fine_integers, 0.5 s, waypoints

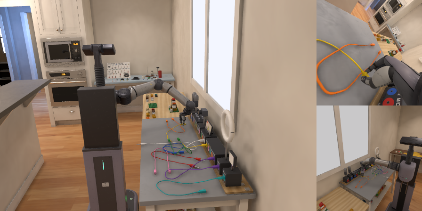R 165 -596 846, 1 0 -100, 92 39 1, 3, tips 12 28 104, 13 50 105, 5 38 53, -8 35 48. Base. Camera -1713 -326 1582, 96 -4 -29, -5 -100 -4
16499,-59563,84570,17356,26093,52,345,1246,2781,10381,1349,5003,10488,529,3770,5338,-824,3505,4829,0,0,0

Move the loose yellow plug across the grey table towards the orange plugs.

20597,-57087,83727,7881,30358,99,17,1352,3499,10177,1436,4314,10270,525,3719,5395,-823,3514,4832,-22,3,0
